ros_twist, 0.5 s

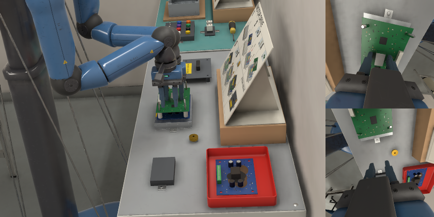R 359 -55 142, 0 0 -100, 100 4 0, 31. L 356 110 76, 0 0 -100, -100 -4 0, 42. Base. Camera 568 -1592 987, -13 86 -49, 99 10 -9

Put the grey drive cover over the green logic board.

right_twist: {linear: {x: 0.000, y: 0.000, z: 0.000}, angular: {x: 0.00, y: 0.00, z: 0.00}}
right_gripper: {position: 0.031}
left_twist: {linear: {x: -0.007, y: 0.097, z: 0.065}, angular: {x: 0.00, y: 0.00, z: 0.00}}
left_gripper: {position: 0.034}
cmd_vel: {linear: {x: 0.000, y: 0.000}, angular: {z: 0.000}}
